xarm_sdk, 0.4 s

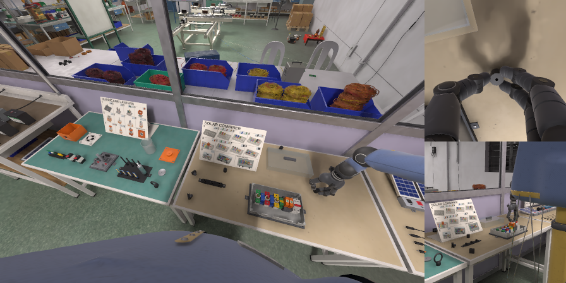R 618 -542 33, 0 0 -100, -26 -97 0, 15, tips 0 -20 176, 15 18 177, -15 18 178. Base. Camera 131 9 906, 62 16 -77, 24 -97 -1
arm.set_servo_cartesian([618.2, -542.3, 33.3, -179.9, -0.1, -15.1])
arm.set_gripper_position(85)
arm.move_thumb(0.0, -19.8, 175.9)
arm.move_index(15.2, 17.6, 177.3)
arm.move_middle(-15.2, 18.4, 178.0)
base.move(0.0, 0.0, 0.0)

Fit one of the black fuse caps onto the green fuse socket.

arm.set_servo_cartesian([617.0, -540.3, 55.0, -179.9, -0.1, -15.1])
arm.set_gripper_position(2)
arm.move_thumb(0.0, -15.2, 174.4)
arm.move_index(15.2, 14.1, 176.3)
arm.move_middle(-15.2, 12.7, 176.2)
